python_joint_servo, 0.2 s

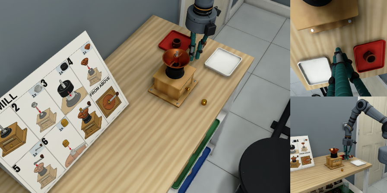R joints 19 -38 46 109 3 28 -118, 548 86 40, -1 8 -100, 87 50 3, 16. Torso joints 777. Camera 220 864 864, 35 -49 -80, -82 -58 -1
arm.servo_j([0.331, -0.655, 0.795, 1.909, 0.055, 0.493, -2.061])
arm.gripper.move(0.016)
torso.move(0.777)

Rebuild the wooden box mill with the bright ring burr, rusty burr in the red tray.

arm.servo_j([0.288, -0.632, 0.659, 1.899, -0.055, 0.663, -2.019])
arm.gripper.move(0.009)
